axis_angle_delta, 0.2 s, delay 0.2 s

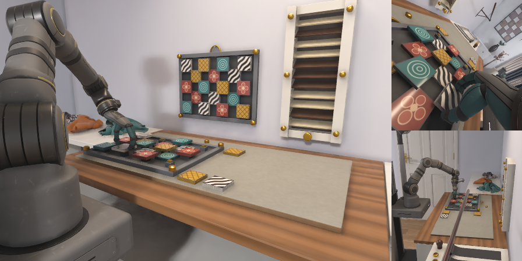R 417 192 53, 0 -1 -100, 1 -100 1, 51, tips 12 5 104, 18 69 105, 4 69 105. Base. Camera -126 -440 270, 82 54 -21, 55 -84 -1

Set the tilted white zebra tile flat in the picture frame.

position: 0.0 0.0 -0.9; rotation: 0.87 -0.42 0.25 0.1; gripper: 3.6; thumb: 0.1 1.4 -0.1; index: 0.0 -0.9 -0.1; middle: 0.0 -0.5 -0.1
base: 0.0 0.0 0.0
